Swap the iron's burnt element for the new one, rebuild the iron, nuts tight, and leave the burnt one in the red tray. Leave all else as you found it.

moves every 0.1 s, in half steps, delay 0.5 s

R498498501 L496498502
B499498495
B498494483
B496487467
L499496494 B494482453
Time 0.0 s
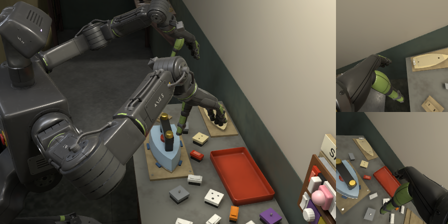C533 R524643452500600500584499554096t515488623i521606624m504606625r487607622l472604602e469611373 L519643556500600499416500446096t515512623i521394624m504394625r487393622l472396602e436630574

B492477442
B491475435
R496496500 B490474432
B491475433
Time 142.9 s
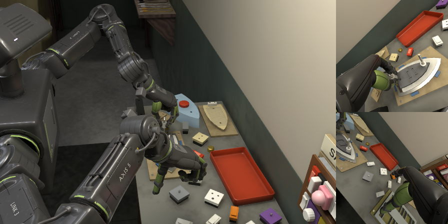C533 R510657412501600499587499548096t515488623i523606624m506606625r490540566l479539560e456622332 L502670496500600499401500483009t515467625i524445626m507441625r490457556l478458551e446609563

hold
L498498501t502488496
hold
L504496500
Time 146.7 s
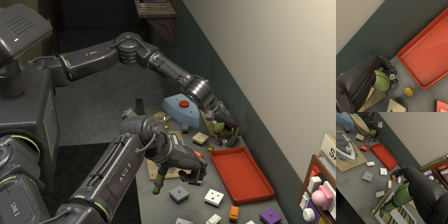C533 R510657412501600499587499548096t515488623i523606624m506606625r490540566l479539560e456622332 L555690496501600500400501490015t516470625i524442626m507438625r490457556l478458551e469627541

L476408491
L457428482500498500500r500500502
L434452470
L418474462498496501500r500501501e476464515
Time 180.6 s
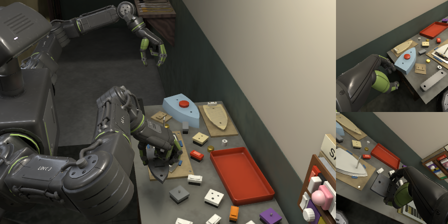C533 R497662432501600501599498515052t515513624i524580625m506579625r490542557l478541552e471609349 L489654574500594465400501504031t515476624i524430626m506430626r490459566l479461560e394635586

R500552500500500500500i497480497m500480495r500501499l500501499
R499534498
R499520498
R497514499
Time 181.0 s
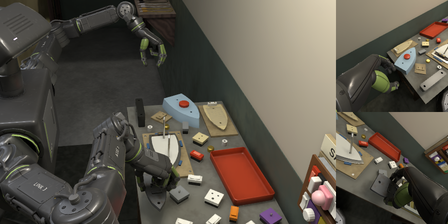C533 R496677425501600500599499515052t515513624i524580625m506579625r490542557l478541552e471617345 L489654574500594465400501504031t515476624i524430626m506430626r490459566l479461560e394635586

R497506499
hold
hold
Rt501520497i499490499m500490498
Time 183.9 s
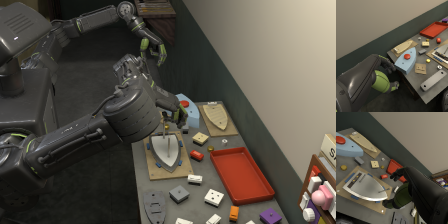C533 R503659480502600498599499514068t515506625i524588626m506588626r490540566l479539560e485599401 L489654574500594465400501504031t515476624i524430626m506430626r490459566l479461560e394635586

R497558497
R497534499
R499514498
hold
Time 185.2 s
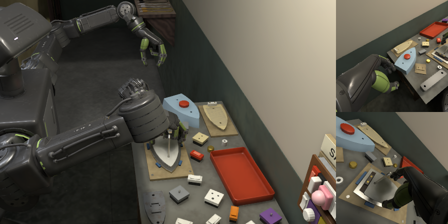C533 R503683486502600498599498515082t515499625i524596626m506595626r490540566l479539560e489610410 L489654574500594465400501504031t515476624i524430626m506430626r490459566l479461560e394635586

R501510497
R498506496
hold
hold
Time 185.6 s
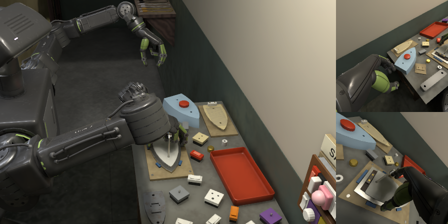C533 R503686486502600498599498515092t515494625i524600625m506600625r490540566l479539560e490612411 L489654574500594465400501504031t515476624i524430626m506430626r490459566l479461560e394635586

hold
Rt500504500i500495500m500495500
hold
R499498498i500495500m500495500
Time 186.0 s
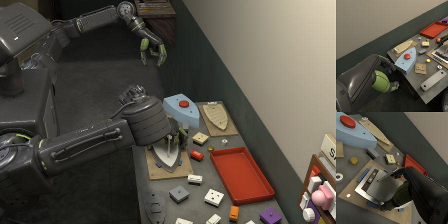C533 R503688486502600497599499515092t515493625i524600625m506600625r490540566l479539560e490613412 L489654574500594465400501504031t515476624i524430626m506430626r490459566l479461560e394635586

Rt500503499i500495500m500495500
Rt500504500i500495500m500495500
Rt500499500i499500500m500495500
Ri500501500m500499500
Rt500510501i500495501m500497500l500500499
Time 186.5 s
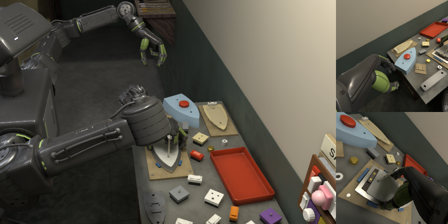C533 R503688486502600497599499515084t515497625i524596625m506596625r490540566l479539560e490613412 L489654574500594465400501504031t515476624i524430626m506430626r490459566l479461560e394635586

Rt501519501i500491501m500493500r500500497l500500497
Rt501525500i499488500m500489499l501500497
Rt501522500r500500497
Ri499488500r500500497l501501497
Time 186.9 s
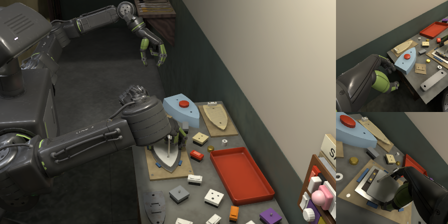C533 R503688486502600497599499515082t515496624i523594625m506592625r490540566l479539560e490613412 L489654574500594465400501504031t515476624i524430626m506430626r490459566l479461560e394635586

hold
Rr500500497l500500498
Rr500500497l500500498
hold
Rr499501497l500501498
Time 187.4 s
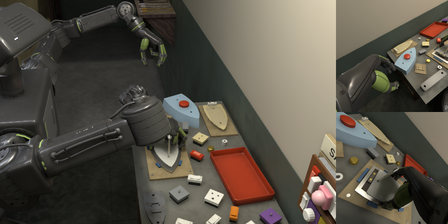C533 R503688486502600497599499515077t515500625i523593625m506591625r490540562l479539556e490613412 L489654574500594465400501504031t515476624i524430626m506430626r490459566l479461560e394635586

hold
hold
R498490496r500501499l500501499
R498480496
R498470496
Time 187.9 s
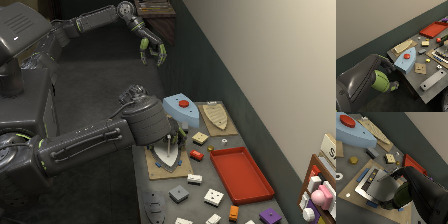C533 R503688486502600497599499515077t515500624i523593625m506591625r490541558l479540552e490613412 L489654574500594465400501504031t515476624i524430626m506430626r490459566l479461560e394635586

R499462498r500502499l500501499e492476497
R499458498
R499458498
R499458498
R499458498
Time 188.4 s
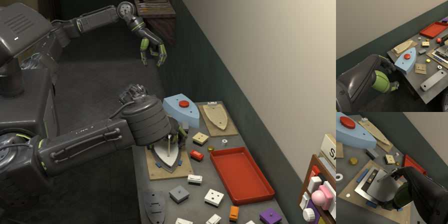C533 R503686486502600498599499515077t515500624i524593625m506591625r490542556l478541551e490612410 L489654574500594465400501504031t515476624i524430626m506430626r490459566l479461560e394635586

R498458496
R498460496
R499458498
R499460498
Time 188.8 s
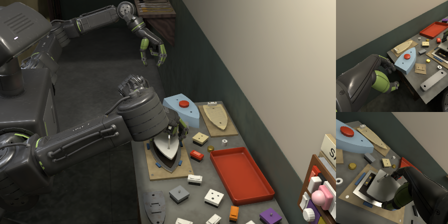C533 R503677486502600498599498514077t515500624i524593625m506591625r490543556l478542551e488607409 L489654574500594465400501504031t515476624i524430626m506430626r490459566l479461560e394635586

R499466498e489480500
R499472498
R497484499
hold
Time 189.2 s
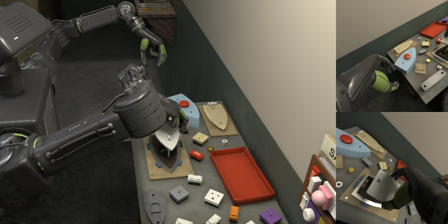C533 R503668486502600498599498514077t515500624i524593625m506591625r490543556l478542551e487603407 L489654574500594465400501504031t515476624i524430626m506430626r490459566l479461560e394635586

hold
hold
Lt500504501i499495501m500504497
Lt500515502i497483502m499517486
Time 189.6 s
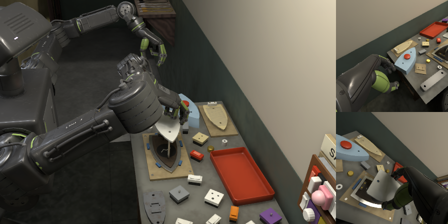C533 R504662486502600498599499515077t515500624i524593625m506591625r490543556l478542551e485600407 L489654574500594465400501504031t515476624i524430626m506430626r490459566l479461560e394635586

Lt500526500i495472500m499524470
Lt500530498i494472497m500519461
Lt500522497i494482496m501509469
Lm501503481
Lm501501491
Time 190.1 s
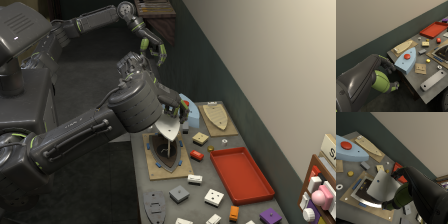C533 R504662486502600498599498514077t515500624i524593625m506591625r490543556l478542551e485600407 L489654574500594465400501504036t515481626i523423627m505436621r490459566l479461560e394635586

Lm500500495
hold
Lm500500499
hold
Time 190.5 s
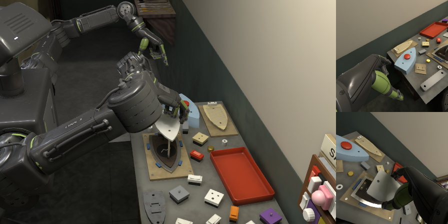C533 R504662486502600498599498515077t515500624i524593625m506591625r490543556l478542551e485600407 L489654574500594465400501504071t515511623i516395624m506456579r490459566l479461560e394635586

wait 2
R499496483500498500500 Lt500494501i500506501
R501496467500496500500 Lt500484501i500517501
R504494444502492499500 Lt500485501i500516501
R507494421500490500500 Lt500488500i500513500
R508492403501488502500e493504394 L499498487500492500500t500487500i500513500
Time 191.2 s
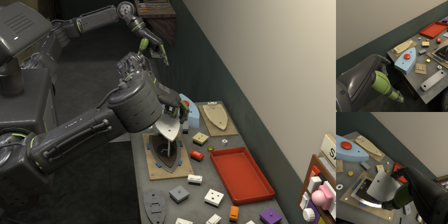C533 R504662486502600498599498515077t515500624i524593625m506591625r490543556l478542551e485600407 L489654574500594465400501504071t515512623i515395624m506456574r490459566l479461560e394635586

R508492394501484502500e482508379 L500498474502484499500t500486500i500513500
R508492389501484502500 L500498456504472500500t500487500i500512500
R508492389501484502500 L499500439505460502500t500490500i500512500
R509492396500486500500 L503500422504448500500t500491500i500510500
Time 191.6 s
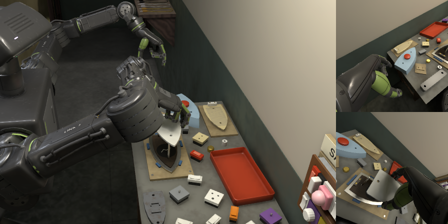C533 R505661475502600498598498520077t515500624i524593625m506591625r490543556l478542551e486601394 L489654574500594465400501504046t515496624i515413625m506456574r490459566l479461560e394635586

R509494400500486500500e450532395 L505502413503440501500t500491500i499504500
R509494400501486502500e440532402 L505502406503436503500t501501500i500501500
R509492400501486502500e436542410 L506502404503434503500t501497499i501506499m500500499r500500499l500500499
R508492405498486501500e439548420 L508502398503432503500i500502500m500501500r500501500l500501500
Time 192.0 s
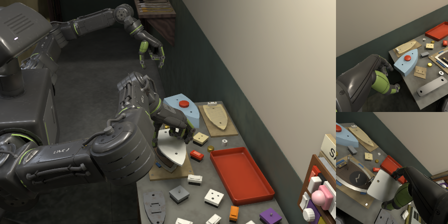C533 R507660454501600499595499530077t515500624i524593625m506591625r490543556l478542551e482603373 L490655567505594467401501488026t515482624i515426625m506456574r490459566l479461560e392636586

R508494414498488501500e441542436 L508502398502430505500t500493499i500505499m500500499r500500499l500500499e639398459
R506496430501490502500e449534453 L508502398502428505500t499497501i499499501m500500501r500500501l500500501e656392427
R504496450500494500500 L509502396502428505500t500499500i500502499m500499500r500499500l501500500e660402397
R503496472500496500500 L509502396502428505500t500501500i500498500m500500501r500500501l500500501e645410373
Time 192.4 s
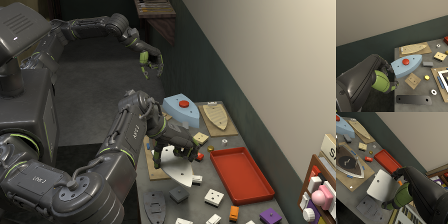C533 R509659432501600500592499540077t515500624i524593625m506591625r490543556l478542551e471611348 L491656548516595475416500446016t515476624i515433625m506456574r490459566l479461559e396633586

L509502400501430506500e613412354
L507506412501440506500e576422360
R496498502 L504512430500452504500t500500501e546444381
L501528454498466501500e527466412
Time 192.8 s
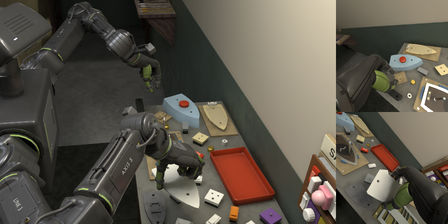C533 R510658413501600500588499548077t515500624i524593625m506591625r490543556l478542551e456621332 L493657523523597490461500408009t515471624i515436625m506457574r490460566l479461559e434608571

L500550476498482501500e518482437
L500566491e506474434
L498574496e495460415
L498564501499500498500e493464414
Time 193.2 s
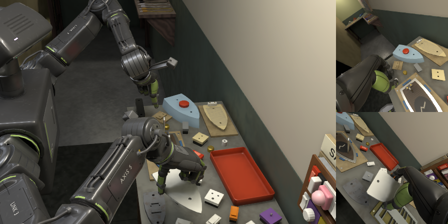C533 R511658412500600500587500549077t515500624i524593625m506591625r490543556l478542551e456622332 L495658505522598501502500400010t515471624i516435625m506457574r490460566l478461560e450594547

L499542503e496478436
L497522503e497490464
hold
hold
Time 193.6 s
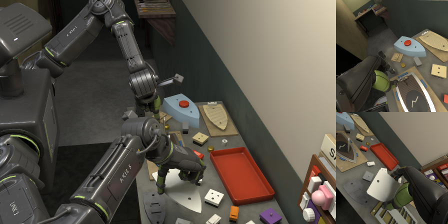C533 R511658412500600500587500549077t515500624i524593625m506591625r490543556l478542551e456622332 L496673500521598503514500401010t515471625i516435625m506457574r490460567l478461560e454585525

L498498501
hold
hold
hold
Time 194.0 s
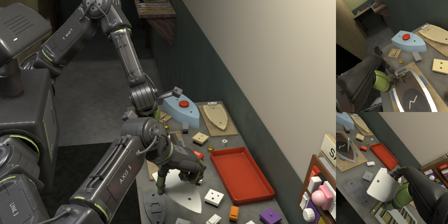C533 R511658412500600500587500549077t515500624i524593625m506591625r490543556l478542551e456622332 L496680500522597503514500401010t515471625i516435625m506457574r490460567l478461560e453582516

R497498503t502521500i499488501 L497500503
hold
hold
hold
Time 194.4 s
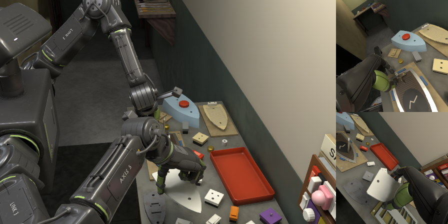C533 R511658412500600500587500549077t515500624i524593625m506591625r490543556l478542551e456622332 L496679500522598503514499401010t515471625i516435625m506457574r490460567l478461560e453582516

L501504502
L503510503e505502487
L506518504e507504477
L508522503e508506474
L506522504e509508481
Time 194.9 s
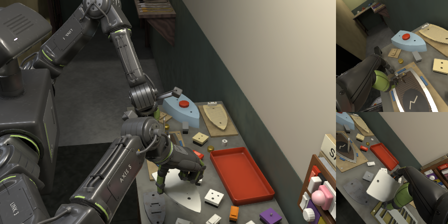C533 R510658412500600500587500549077t516500624i523593625m506591625r490543556l478542551e456622332 L496680500522598503514499401010t515471625i516435625m506457574r490460567l478461560e453582516

R497496503 L503514503e509508485
L501506502e505504491
hold
hold
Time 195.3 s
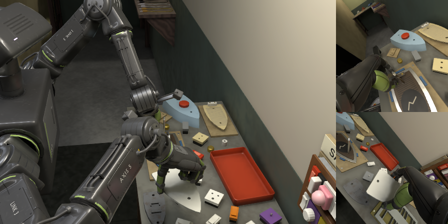C533 R510658412500600500587500549077t516500624i523593625m506591625r490543556l478542551e456622332 L497682500522598503514499401010t515471625i516435625m506457574r490460567l478461560e454583513

Lt500494500i500503501
Rt500521500
Lt500494499i500504500
Lt499494500i500507500
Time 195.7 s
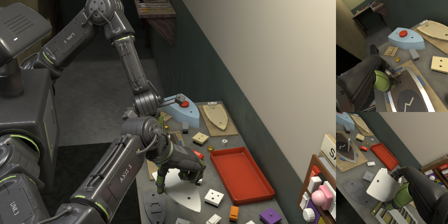C533 R510658412500600500587500549077t516500624i523593625m506591625r490543556l478542551e456621332 L498686501522597503514499401010t515471625i516435625m506457574r490460567l478461560e456584510

hold
Lt500496500i501506500
Lt500496498i501505498m500500499r500500499l501500499
Lt501492496i502509496m500500497r500500497l501500497
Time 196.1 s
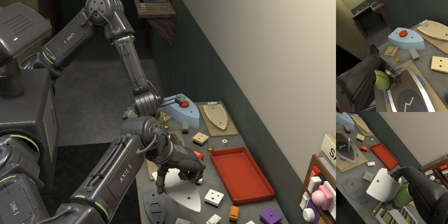C533 R510658412500600500587500549077t515500624i523593625m506591625r490543556l478542551e456621332 L498686501522598503514499401004t515466625i516438626m506457574r490460567l478461560e456584510

Lt501489496i502510496
Lm500500497r500500497l501500497
Li501510497m500500497r500500497l501500497
Lm500500497r500500497
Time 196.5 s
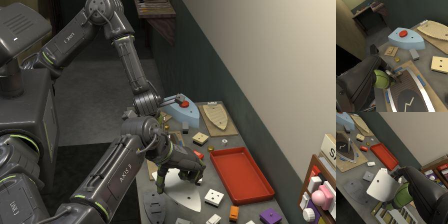C533 R510658412500600500587500549077t515500624i523592625m506591625r490543556l478542551e456621332 L498686501522597503514499401000t515464625i516442627m506457574r490460566l479461560e456584510

Lm500500497r500500497l500500498
Lm500500497r500500497l500500498
hold
Lm500500497r500499497l500499498
hold
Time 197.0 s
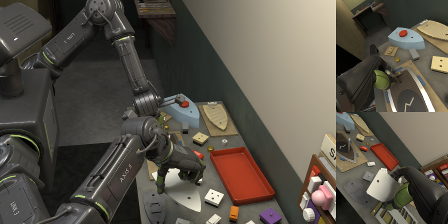C533 R510658412500600500587500549077t515500624i523592625m506591625r490543556l478542551e456621332 L498686501522598503514499401000t515463624i516442626m506456570r490460562l480461555e456584510

Lm500500497
Lm500499498r499499499l500499499
Lt501488496i502512496
Rt499521500i500488500 L498490501t502482493i503518493r499498499
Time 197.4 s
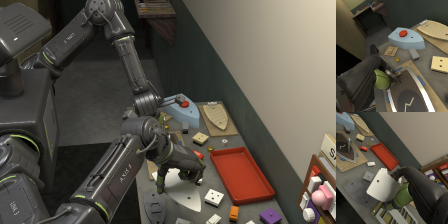C533 R510658412500600500587500549077t515500624i523592625m506591625r490543556l478542551e456621332 L498686501522598503514500401000t515463624i516442626m506456566r491460558l479460553e456584510

L498480501t502481493l500499500e495498519
L498464501497500499500i503519493m500500499e490496537
L499452503e485494546
L497444503496500500500e482492549
Rt502522501i499489501 L499442503496500500500e482494549
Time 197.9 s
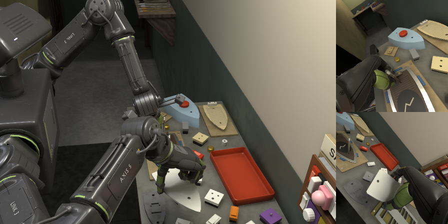C533 R510658412500600500587500549077t515500624i524592625m506591625r490543556l478542551e456621332 L498685501522598503514500401000t515463624i516443626m507455563r490458556l478459551e455584511

R498498501 L499442503496500500500e485498546
L498444501496500500500e486500543
L498444501495500498500e484500538
L499446503e482496528
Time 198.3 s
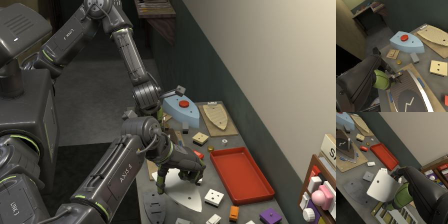C533 R510658412500600500587500549077t513499624i524592625m506591625r490543556l478542551e456622332 L498678501522598501514498401000t515464624i516443626m507455563r490457556l478458551e454583517

Rt502521500 L497456503497500499500e484492514
L496470502497500499500
L498484501
hold
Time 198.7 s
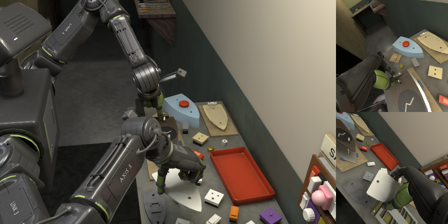C533 R510658412500600500587500549077t514500625i524592625m506591625r490543556l478542551e456622332 L498664501522597498514494401000t515464625i516444626m507455563r490457556l478458551e449582530

hold
hold
hold
L509498496499498498500
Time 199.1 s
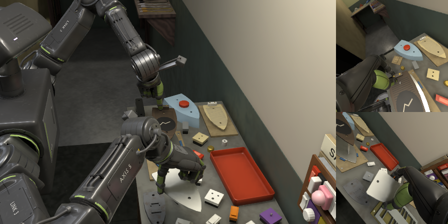C533 R510658412500600500587500549077t515500624i524592625m506591625r490543556l478542551e456622332 L498657501523597496514493401000t514464624i516444626m507455562r490457556l478458551e446581532

L521498489
L541496478498496496500t504480493i503517493
L561496469498496495500
L576498460497494493500
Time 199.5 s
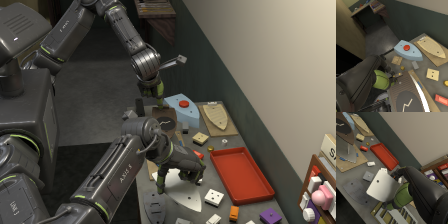C533 R510658412500600500587500549077t515500624i524592625m506591625r490543556l478542551e456622332 L498657501523597496514493401000t514464624i516444626m507455562r490457556l478458551e446581532

L583500455499494492500
Rt502521500i498488500 L585512454499494492500e555552445
L584526457498494490500e558566448
L584536457498494490500e559580450
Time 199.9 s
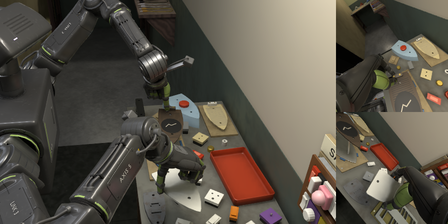C533 R510658412500600500587500549077t515500624i524592625m506591625r490543556l478542551e456622332 L505657497525597496516492402000t514464625i516444626m507455563r490457556l478458551e450582528

L582538458498494490500e556592449
L580540458498494490500t505479492i503516493e549600442
L576540460498494490500e539602428
L565546465499496492500e525600423
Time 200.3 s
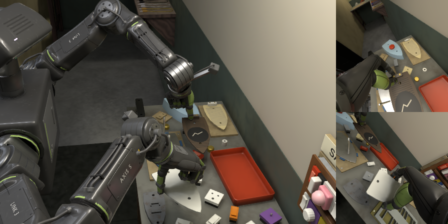C533 R510658412500600500587500549077t516499624i523592625m506591625r490543556l478542551e456622332 L526660485530595496521490403000t514464625i516444626m507455563r490457556l478458551e464594513

L551552471499496494500e510594419
L530558485e502578445
L511562495e502560479
L503552501e501544497
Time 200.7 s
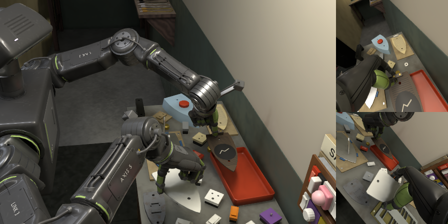C533 R511658412500600500587500549077t516499624i523592625m506591625r490543556l478542551e456622332 L542668477534594497525487404000t515464625i516444625m507455563r490457556l478458551e472610504

L499536503498500496500e504532500
Rt500522501i500489501e499502498 L498524501e500522500
L498514501e503516497
L496506502
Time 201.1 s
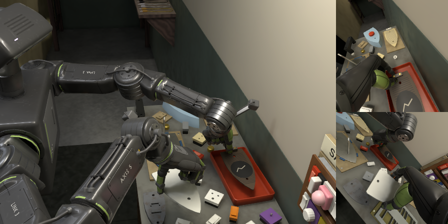C533 R510658412500600500587500549077t516499624i523592625m506591625r490543556l478542551e456622332 L552682472536593497527487405000t515464625i516444625m507455563r490457556l478458551e476632489

hold
hold
hold
hold
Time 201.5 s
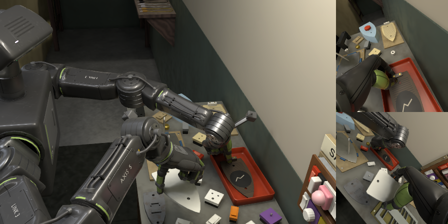C533 R510657412500600500587499549077t516499624i523592625m506591625r490543556l478542551e456622332 L552688472537593497527486405000t515464625i516444625m507455563r490457556l478458551e476637489

hold
hold
L497496503
hold
